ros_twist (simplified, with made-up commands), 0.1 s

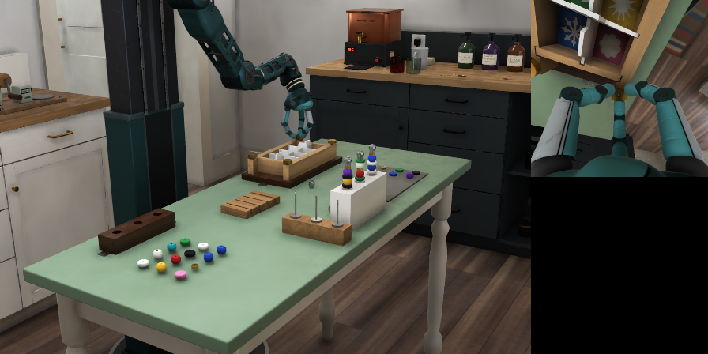R 124 474 82, -1 0 -100, -99 14 1, 19, tips 0 -17 149, 15 9 150, -17 10 151. Base. Camera 1353 -1412 644, -56 77 -30, 81 58 -2

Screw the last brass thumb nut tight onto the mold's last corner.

twist: {linear: {x: -0.004, y: 0.007, z: -0.004}, angular: {x: 0.02, y: 0.00, z: -0.79}}
gripper: {position: 0.000}
thumb: {thumb_x: 0.000, thumb_y: -0.012, thumb_z: 0.016}
index: {index_x: 0.000, index_y: 0.000, index_z: 0.000}
middle: {middle_x: 0.000, middle_y: 0.000, middle_z: 0.000}
cmd_vel: {linear: {x: 0.000, y: 0.000}, angular: {z: 0.00}}
